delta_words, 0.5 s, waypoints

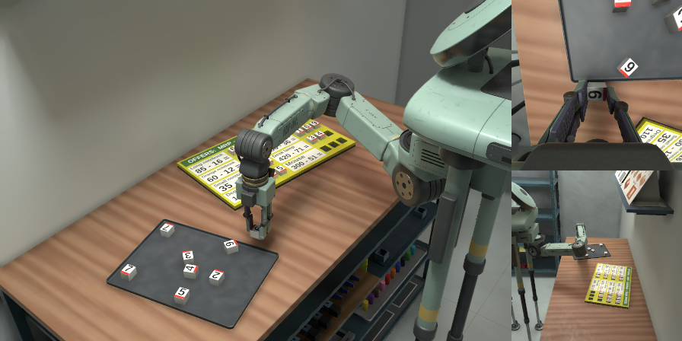R -33 941 1103, 0 100 0, -88 0 47, 30. Base. Camera 1025, -2 57 82, 100 4 0

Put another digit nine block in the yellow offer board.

R right 54 up 21 away 125 cw 45 close 6 B500500500
